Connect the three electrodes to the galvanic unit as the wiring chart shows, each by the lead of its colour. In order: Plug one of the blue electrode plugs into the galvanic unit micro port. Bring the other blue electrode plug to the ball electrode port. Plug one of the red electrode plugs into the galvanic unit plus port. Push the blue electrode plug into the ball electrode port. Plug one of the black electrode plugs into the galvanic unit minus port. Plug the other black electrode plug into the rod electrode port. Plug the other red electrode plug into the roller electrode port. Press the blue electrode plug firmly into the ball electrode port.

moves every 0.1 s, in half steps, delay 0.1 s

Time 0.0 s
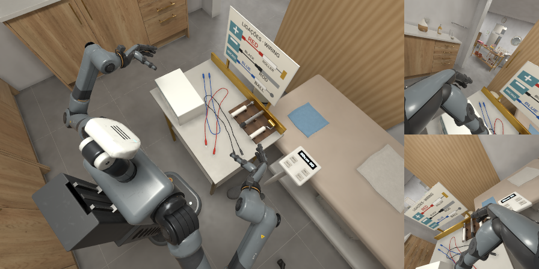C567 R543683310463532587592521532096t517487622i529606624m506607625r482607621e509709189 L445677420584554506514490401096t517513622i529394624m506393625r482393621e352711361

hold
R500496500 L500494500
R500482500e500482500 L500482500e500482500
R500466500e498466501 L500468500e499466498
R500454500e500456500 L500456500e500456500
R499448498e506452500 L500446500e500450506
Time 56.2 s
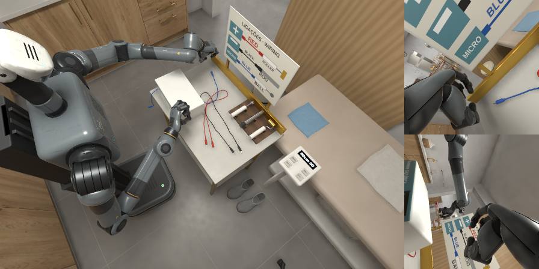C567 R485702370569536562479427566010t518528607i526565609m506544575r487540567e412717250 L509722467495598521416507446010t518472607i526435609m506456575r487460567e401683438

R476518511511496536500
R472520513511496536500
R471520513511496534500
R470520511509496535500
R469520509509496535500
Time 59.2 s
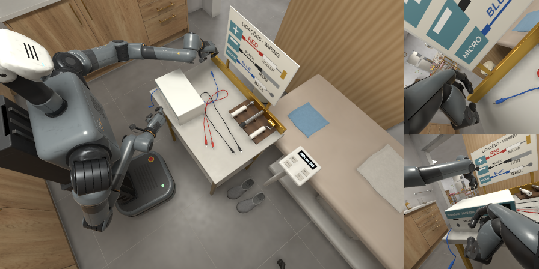C567 R435737386463550578584483551010t518528607i526565609m506544575r487540567e398715253 L509722467495598521416507446010t518472607i526435609m506456575r487460567e401683438

R472544517495500537500e500508519
R474548516492502536500e498508521
R474550518490502536500
R474554518490502536500
R474556518488504535500
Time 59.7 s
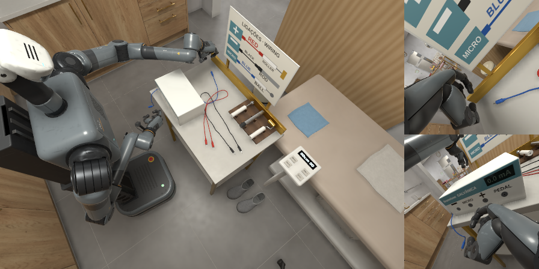C567 R428750391448539576585517550010t518528607i526565609m506544575r487540567e398718258 L509722467495598521416507446010t518472607i526435609m506456575r487460567e401683438

R474556516487504533500
R474556516485504534500
R474556518485506534500
R476554518483506534500
R476552518481506533500e506506534
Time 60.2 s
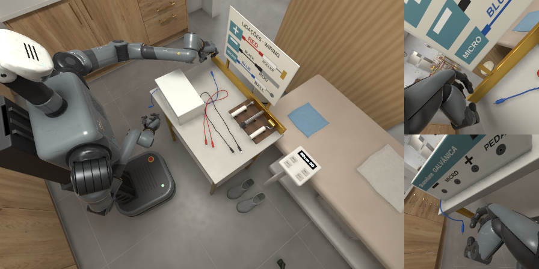C567 R420765396440529574576549542010t518528607i526565609m506544575r487540567e396719267 L509722467495598521416507446010t518472607i526435609m506456575r487460567e401683438

R479548519480508531500e521510529
R484548522480508529500e530512530
R489544524479508527500e536512535
R490542530477508528500e541512540
R496540535477510526500e546510547
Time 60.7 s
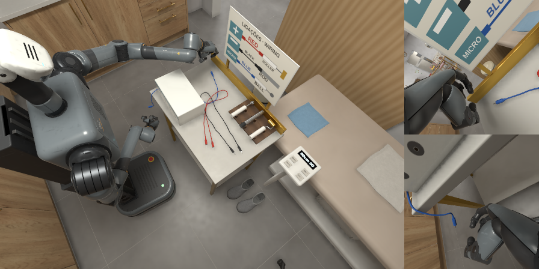C567 R416778402437525573560576526010t518528607i526565609m506544575r487540567e402722276 L509722467495598521416507446010t518472607i526435609m506456575r487460567e401683438

R500536535474512525500e549508550
R506530532475510522500e547504551
R506522527480508517500e542502542
R504514520486506510500e532500528
hold
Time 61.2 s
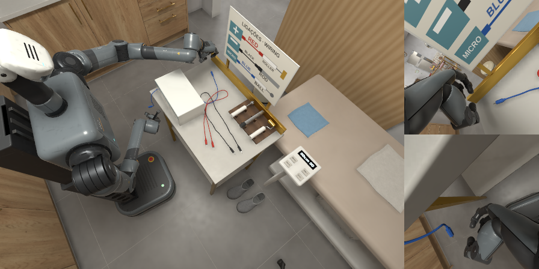C567 R416786411438527574544590504010t518528607i526565609m506544575r487540567e414724289 L509722467495598521416507446010t518472607i526435609m506456575r487460567e401683438

hold
hold
R500494513500498500500e517498509
R499490525501498502500e533498519
R502486533501498502500e539496526
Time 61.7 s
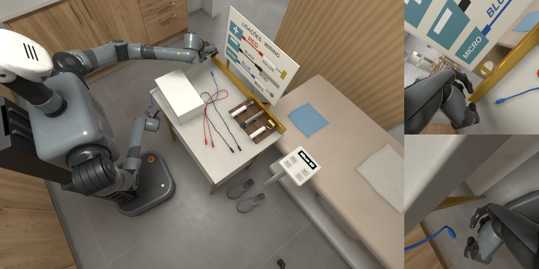C567 R416786413438527573543590503010t518528607i526565609m506544575r487540567e418724291 L509722466495598521416507446010t518472607i526435609m506456575r487460567e401683438

R500486534499498502500e540494528
R499488530e531494526
R499492523500498500500e521494521
R500492519e516494518
R501494516e515494516
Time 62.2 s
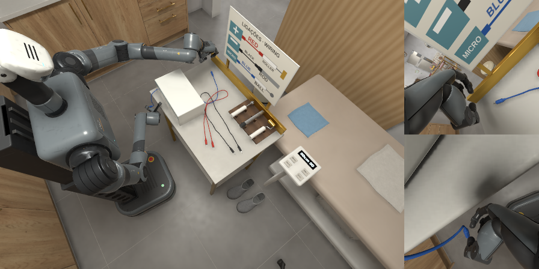C567 R416783421436527572542591504010t518528607i526565609m506544575r487540567e426722298 L509722467495598521416507446010t518472607i526435609m506456575r487460567e401683438

R501496510e509496510
Re503500503
hold
hold
Rt500503500i500497500
Rt500505500i500495500
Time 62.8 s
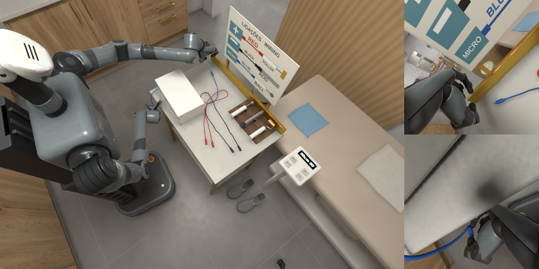C567 R416782423436527572542591504010t518528607i526565609m506544575r487540567e428722300 L509722467495598521416507446010t518472607i526435609m506456575r487460567e401683438

hold
Ri500495500
Ri500495500
Rt500501500i500495500
Rt500498500i500499500
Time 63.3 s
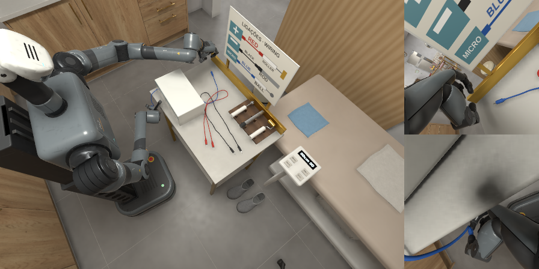C567 R416782423436527572542591504002t518533607i525558609m506544575r487540567e428722300 L509722467495598521416507446010t518472607i526435609m506456575r487460567e401683438

Rt501504498i500496497m500500499r500500498
Rt501510495i499491494m500500497r500500497
Rt502514493i499488492
Rm500500497r500500497
Rt503514494i499486492m500500497r500500497
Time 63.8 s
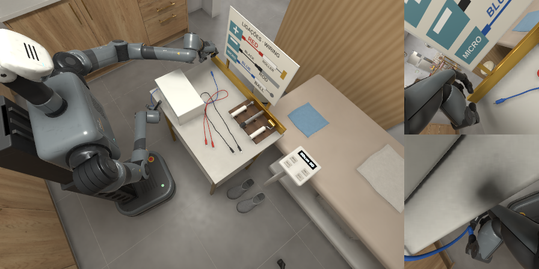C567 R416782423436527572542591504000t517534606i525556608m506544572r487540564e428722300 L509722467495598521416507446010t518472607i526435609m506456575r487460567e401683438

Rm500500497
Rm500500497r500500497
Rt503514493i499486491m500500497r500500497
R498500501
R488492502501498504500m500500497r500501497e515498500
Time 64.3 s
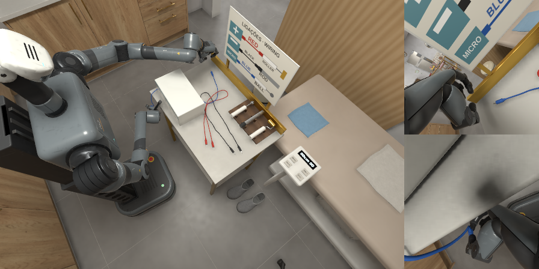C567 R416782423436527572542591504000t517534607i525556609m506544567r487541560e428722300 L509722467495598521416507446010t518472607i526435609m506456575r487460567e401683438

R476482503502496508500e527496500
R468474506503492510500e534494502
R462470505502490512500m500501498r500501499e535492506 L500500500
R461468508502490512500e537490512
R460466512504490513500e537486518
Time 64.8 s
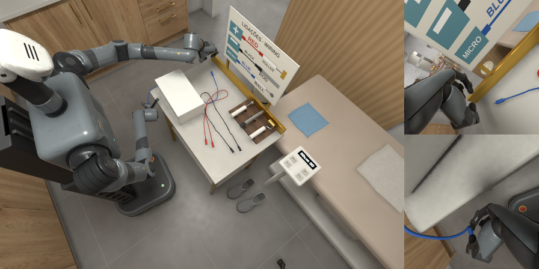C567 R408776424430520569534594507000t516534607i525556609m506545564r487542557e435720301 L509722467495598521416507446010t518472607i526435609m506456575r487460567e401683438

R464464517505488515500e539482526
R466464519503488516500e542476533
R467462523503486518500e543472539
R470460524505486517500e541468544
R472462525503486518500e536464548
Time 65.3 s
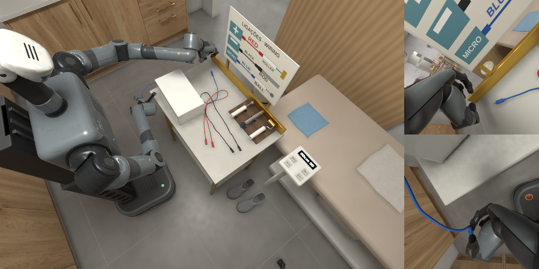C567 R397766428421507561519597513000t516534607i525556609m506545564r487542557e445715308 L509722467495598521416507446010t518472607i526435609m506456575r487460567e401683438

R474464525503486518500e527460553
R475468522505486515500e518464547
R478474517504490513500e512472538
R481482512e508480527
R479484506501498502500e505484517
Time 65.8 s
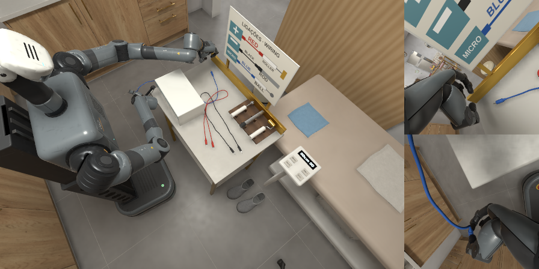C567 R390758434415493552503598518000t516534607i525556609m506545564r487542557e451706320 L509722467495598521416507446010t518472607i526435609m506456575r487460567e401683438

R479492500e504488511
R478498496e503492510
R480498496
R484498495
R486500496
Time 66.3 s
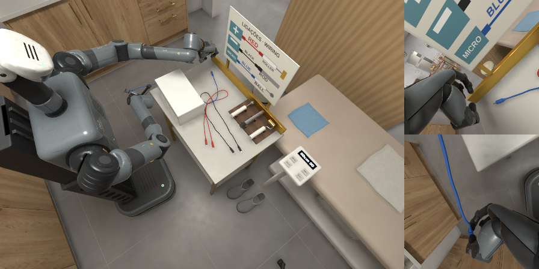C567 R385756434415493552503598518000t516534607i525556609m506545564r487542557e452704323 L509722467495598521416507446010t518472607i526435609m506456575r487460567e401683438

R486500496
R484500496
R482500495
R482498495
R482498495
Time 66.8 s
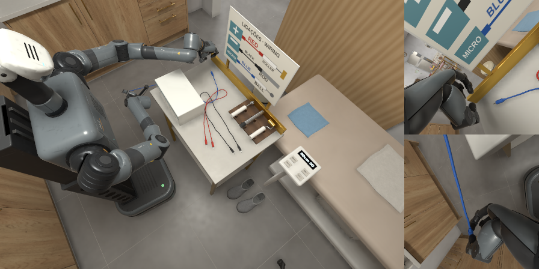C567 R381757432415493552503598518000t517534607i525556609m506545564r487542557e451704323 L509722467495598521416507446010t518472607i526435609m506456575r487460567e401683438

R482500497
R484500496
Rt504514494i499485490
hold
hold
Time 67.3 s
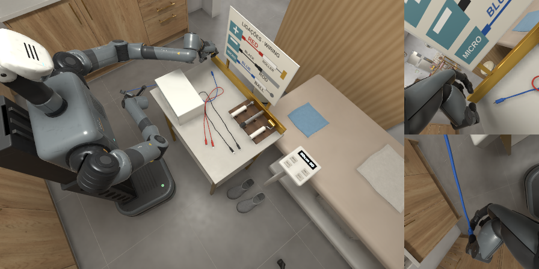C567 R378756432415493552503598518000t517534607i525556609m506545564r487542557e450705322 L509722467495598521416507446010t518472607i526435609m506456575r487460567e401683438

hold
hold
hold
hold
hold
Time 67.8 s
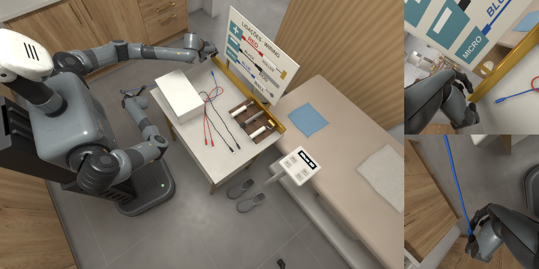C567 R378756432415493552503598518000t518534607i525556609m506545564r487542557e450705322 L509722467495598521416507446010t518472607i526435609m506456575r487460567e401683438

hold
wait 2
R505498490502494493500
R514498479504490484500
R524496470506486477500
R531494463508480472500e549478489
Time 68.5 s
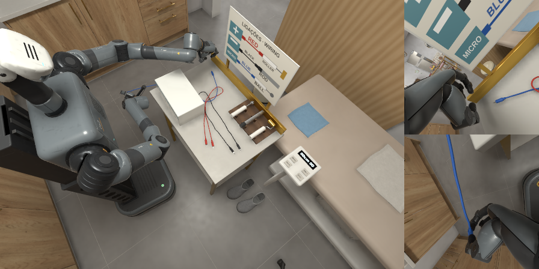C567 R380756429413497548507598519000t518534607i525556609m506545564r487542557e453704322 L509722467495598521416507446010t518472607i526435609m506456575r487460567e401683438

R534494460510478472500e551472491
R534496462510478470500e549472489
R535494464510478470500e545472490
R535494464508478470500e543468491
R538492466508478472500e539466492
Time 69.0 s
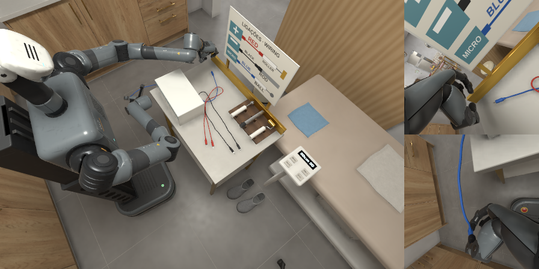C567 R389756419407519532529591531000t518534607i525556609m506545564r487542557e466698318 L509722467495598521416507446010t518472607i526435609m506456575r487460567e401684438

R538492467510478472500e539466490
R541492469510478470500e538464493
R544492472508480470500e536460493
R547492475508480470500
R547492475508478470500
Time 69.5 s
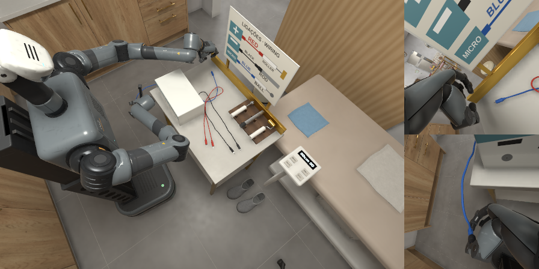C567 R400755410411543517545577545000t518534607i525556609m506545564r487542557e476688316 L509722467495598521416507446010t518472607i526435609m506456575r487460567e401683438

R544490478508478472500
R541490483508478472500
R536490487510478470500
R533490490510478470500
R531490491508480470500e513462509
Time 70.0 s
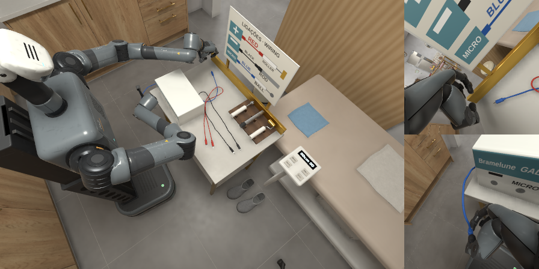C567 R412753404424565504554559560000t518534607i525556609m506545564r487542557e483678315 L509722467495598521416507446010t518472607i526435609m506456575r487460567e401683438

R531490491508480470500e511462509
R530488495508478470500e509466508
R528488496508478470500e507468508
R524488497508480470500e505472509
R521488500510480470500e504470511
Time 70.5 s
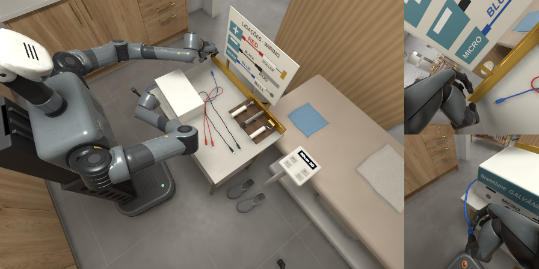C567 R421751402445584497554538575000t518534607i525556609m506545564r487542557e486669317 L509722467495598521416507446010t518472607i526435609m506456575r487460567e401683438

R519490500510478470500
R517490501508478470500
R515490500508480472500
R513490500510480470500
R513492502510478470500
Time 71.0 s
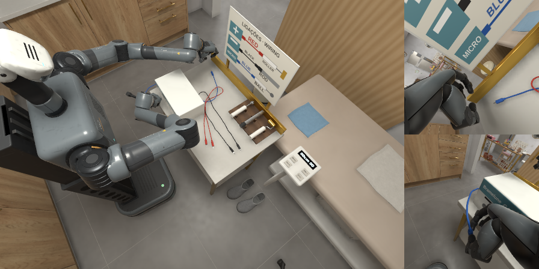C567 R427748402471596497546517587000t518534607i525556609m506545564r487542557e486662320 L509722467495598521416507446010t518472607i526435609m506456575r487460567e401683438

R511492503508478470500
R509490503508480470500e491480519
R509490503510480470500e491478519
R509492503510480470500e494482514
R509492503508478470500e491482517
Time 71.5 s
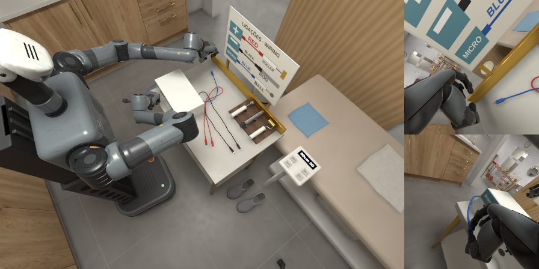C567 R431746403500600502530498595000t518534607i525556609m506545564r487542557e484657324 L509722467495598521416507446010t518472607i526435609m506456575r487460567e401683438

R508492506508478470500e489486518
R506494505508480472500e490486516
R506494505510480472500
R506494505510478470500e494500508
R506494505510480470500e501522496
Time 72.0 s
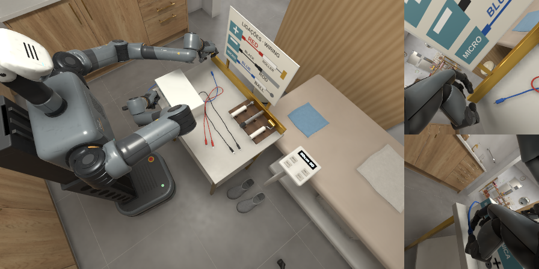C567 R434744404525596513508485598000t518534607i525556609m506545564r487542557e482653329 L509722467495598521416507446010t518472607i526435609m506456575r487460567e401683438

R505496503508480470500e503538489
R503496503508480470500e507544481
R503496503510478470500e506542479
R503496503510478470500e504544478
R501498502508480470500e502538480
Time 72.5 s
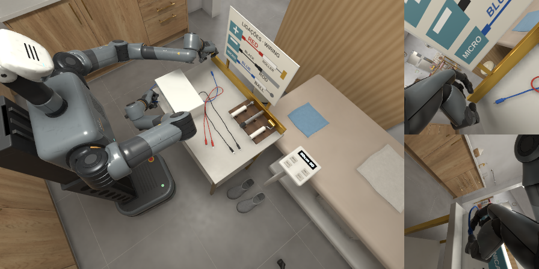C567 R436742406547584528483478596000t518534607i525556609m506545564r487542557e482662325 L509722467495598521416507446010t518472607i526435609m506456575r487460567e401683438

R501498502508480470500
R501498502508480472500e499512496
R501498502508482477500e501520489
R500500500507486481500
R500500500
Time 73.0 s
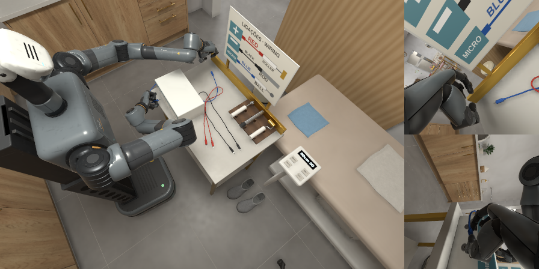C567 R436741407561567543460478589000t518534607i525556609m506545564r487542557e483668322 L509722467495598521416507446010t518472607i526435609m506456575r487460567e401684438

R500500500501498498500
hold
hold
hold
hold
hold
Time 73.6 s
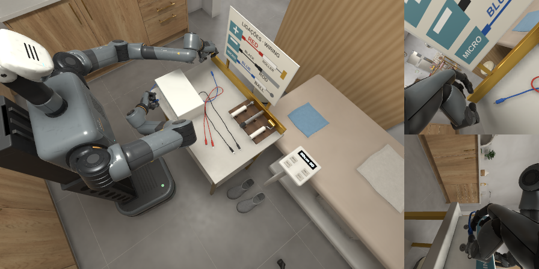C567 R437741408562563546457479587000t518534608i525556609m506545564r487542557e482669322 L509722467495598521416507446010t518472607i526435609m506456575r487460567e401684438

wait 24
R503508497
R509516495499502498500
R515520493
R515522495502502499500
R513518496
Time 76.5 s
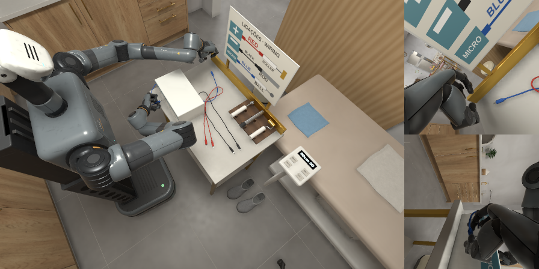C567 R439744407563563546457479588000t518534608i525556609m506545564r487542557e482670322 L509722467495598521416507446010t518472607i526435609m506456575r487460567e401684438

R510512499
R506506500t502516492i499485490
hold
hold
hold
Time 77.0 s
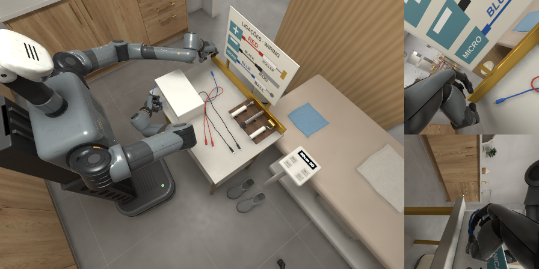C567 R441747407563562546458478588000t516534607i525556609m506545564r487542557e482672321 L509722467495598521416507446010t518472607i526435609m506456575r487460567e401684438

R501498498
R503498497
R506498498
R509500501t503511495i499488493r500501499
R509500503t502507497i499491495m500500499
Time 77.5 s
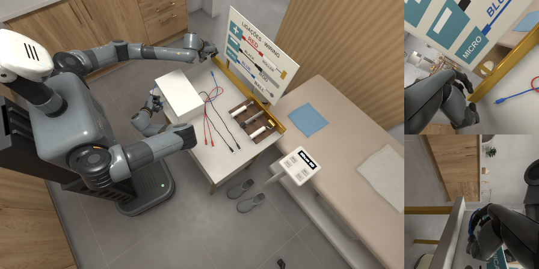C567 R442746406563563546458478588000t516535607i525556610m506545564r487542557e483671320 L509722467495598521416507446010t518472607i526435609m506456575r487460567e401684438

R507500504
R507500504
R510500505t502509496i499490494
R510500505t502510495i499489493m500500501
R512500507t503512495i499488493
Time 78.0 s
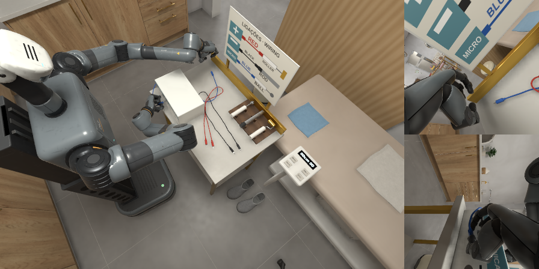C567 R443746407563563546457478588000t516534607i525556610m506545563r486543556e483671320 L509722467495598521416507446010t518472607i526435609m506456575r487460567e401684438

R514500506t503514494i499486492
R514500506t503515493i499485491
R514502506t503516492
R514502506i499485490 L502502501498500501500
hold
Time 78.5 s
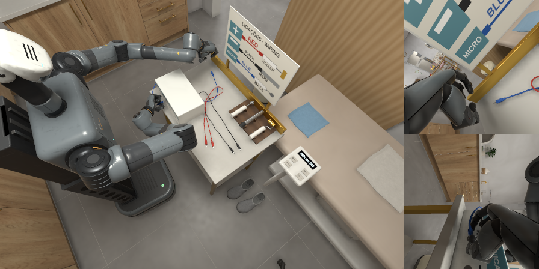C567 R443746407563563546457478588000t516534607i525556609m506545564r486543556e483671319 L509722467495598521416507446010t518472607i526435609m506456575r487460567e401684438

hold
hold
R507500504499500498500e499492504
R505500503e499492504
R507500504500500500500e501494502
hold
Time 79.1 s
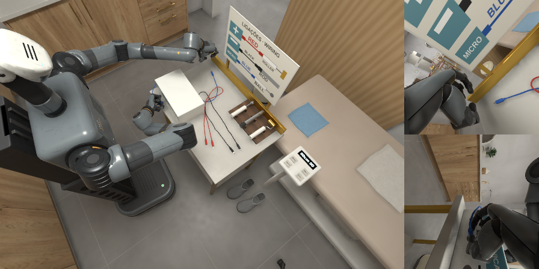C567 R443746407563563546457479588000t516534607i525556609m506545564r486543556e483670320 L509722467495598520416507446010t518472607i526435609m506456575r487460567e401683438

R510500505
R512500507
hold
hold
hold
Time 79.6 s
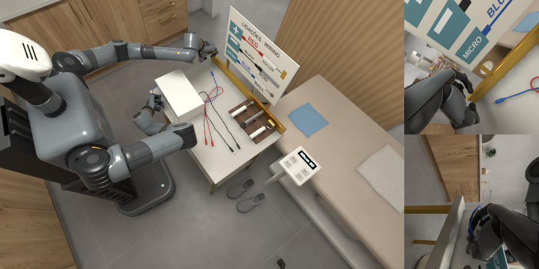C567 R443746407562563546457478588000t516534607i525556609m506545564r486543556e483669320 L509722466495598520416507446010t518472607i526435609m506456575r487460567e401683438

R505502503501500498500
R500502500503500495500
R498504501504500493500
R500504500504500493500
R502502501
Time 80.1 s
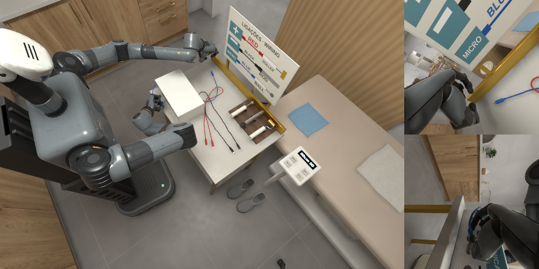C567 R443746408564560547456478587000t516534607i525556609m506545564r486543556e483671320 L509722467495598520416507446010t518472607i526435609m506456575r487460567e401683438

R505500503
R505500503
R507500502
R507500502
R507500504
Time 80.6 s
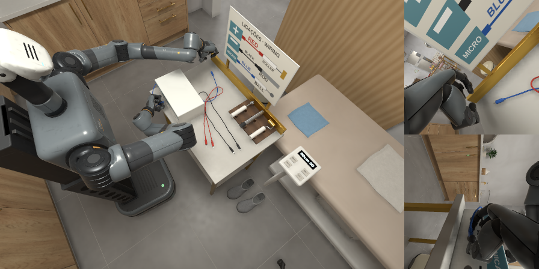C567 R444747408565559548456478587000t516534607i525556609m506545564r486543556e482671321 L509722467495598520416507446010t518472607i526435609m506456575r487460567e401683438

hold
hold
R502500501503504497500
R498500501505508494500e493522498
R500500500e495526491
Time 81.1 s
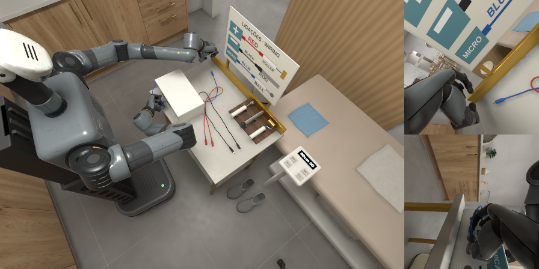C567 R444746408566558548456478587000t516534607i525556609m506545564r486543556e482672321 L509722467495598520416507446010t518472607i526435609m506456575r487460567e401683438

R502500501e500518487
R505500503e501508491
R507500504
R510500505
R510500505
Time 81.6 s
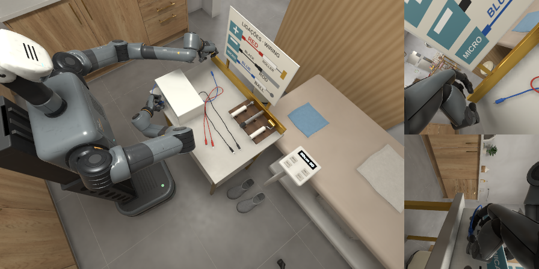C567 R444747408568556547458477588000t516534607i525556609m506545564r486543556e482676319 L509722467495598520416507446010t518472607i526435609m506456575r487460567e401683438

hold
hold
R500500500i499485491
hold
hold
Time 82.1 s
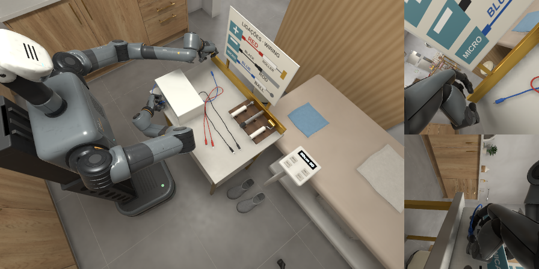C567 R444747409568556547458477588000t516534607i525556609m506545564r486543556e482676319 L509722467495598520416507446010t518472607i526435609m506456575r487460567e401683438

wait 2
R500500500
Rt505517491
hold
Rt504516491i499486491
Rt502508496i499493496
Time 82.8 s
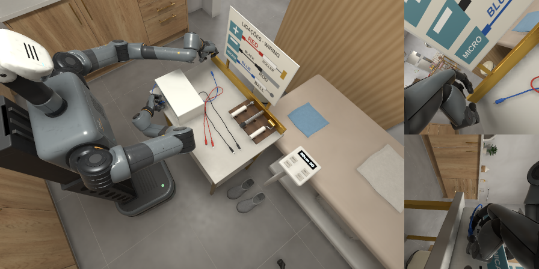C567 R444747409568556547458477588000t516534608i525555610m506545564r486543556e482676319 L509722467495598520416507446010t518472607i526435609m506456575r487460567e401683438

Rt500499500i500499500
Ri500501500
Rt500498500i500502500
Rt500498500i500503500
Rt500497500i500503500
hold
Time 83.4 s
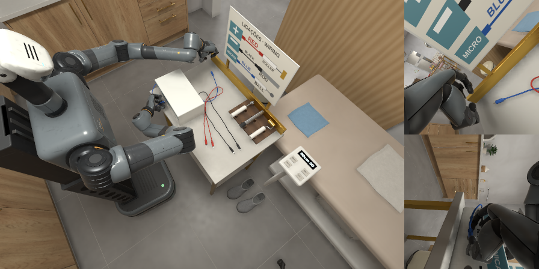C567 R444747409568556547458477588003t515532608i525558610m506545564r486543556e482676319 L509722467495598520416507446010t518472607i526435609m506456575r487460567e401683438

Rt501500500i500503500m500499504r500498504
Rm500498507r500499505
Rt501502500i500501499m500498507r500499505
R497500497498500501500t501501500m500500507r500499506
R489500493497502503500t501501500r500499505
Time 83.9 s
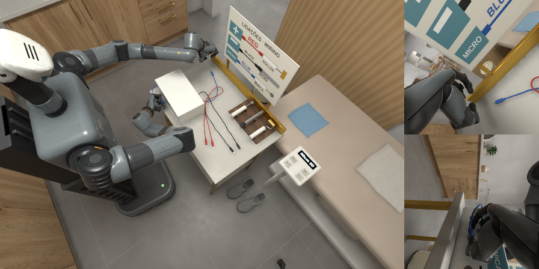C567 R444747409568556547458477588004t516532608i525561609m506543570r487542561e482676319 L509722467495598520416507446010t518472607i526435609m506456575r487460567e401683438

R482500489496504507500r500499505
R471504482495506510500m500500502
R471504482494506508500
R477504486496504507500
R487502491497502505500
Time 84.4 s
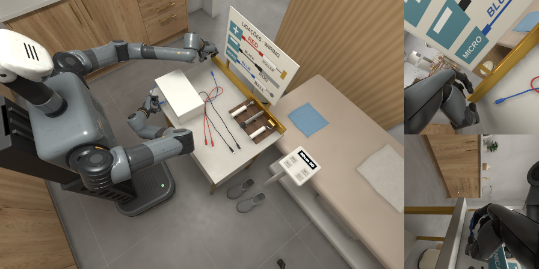C567 R439748405566563541463479591004t517532608i525561609m506544575r487541567e481678318 L509722467495598520416507446010t518472607i526435609m506456575r487460567e401683438

hold
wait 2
Rt500505500i499495500
hold
hold
Rt500503500i499495500
